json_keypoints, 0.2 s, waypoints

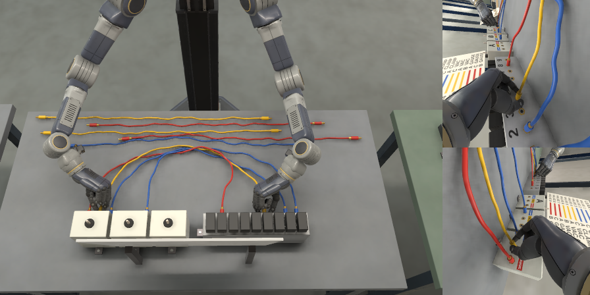R 675 -299 54, 73 -1 -68, 5 100 3, 1, tips 14 35 124, 16 58 126, 7 44 66, -10 42 59, -22 41 53. L 693 225 54, 71 -3 -70, 0 100 -4, 7, tips 15 -31 124, 16 -63 126, 6 -44 74, -10 -40 66, -22 -40 60. Base. Camera 1076 81 1202, -47 1 -88, 1 100 0
{"right": {"points": [587.4, -297.2, 136.0, 674.8, -309.3, 53.9, 675.9, -288.5, 54.7], "thumb": [14.2, 35.5, 124.4], "index": [16.1, 58.2, 125.8], "middle": [6.8, 44.4, 65.6], "ring": [-9.8, 41.5, 58.5], "little": [-21.8, 40.5, 53.5]}, "left": {"points": [607.8, 228.0, 138.1, 693.1, 238.6, 53.3, 693.1, 211.3, 54.4], "thumb": [14.9, -31.0, 124.5], "index": [15.6, -63.1, 125.7], "middle": [6.4, -43.6, 74.3], "ring": [-10.0, -40.1, 66.4], "little": [-21.6, -39.6, 59.9]}, "base": [0.0, 0.0, 0.000]}

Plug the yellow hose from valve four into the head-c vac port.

{"right": {"points": [594.5, -296.5, 140.2, 679.6, -309.3, 55.9, 680.8, -288.9, 56.5], "thumb": [15.1, 45.1, 121.4], "index": [17.6, 48.7, 122.8], "middle": [6.8, 44.3, 64.1], "ring": [-9.9, 42.5, 57.5], "little": [-20.8, 40.5, 52.5]}, "left": {"points": [608.6, 227.9, 137.8, 693.9, 238.3, 53.0, 694.0, 211.0, 54.0], "thumb": [13.2, -31.1, 123.9], "index": [15.5, -62.8, 126.0], "middle": [6.3, -42.9, 74.1], "ring": [-9.6, -40.1, 66.4], "little": [-21.4, -39.7, 59.9]}, "base": [0.3, 0.0, 0.000]}
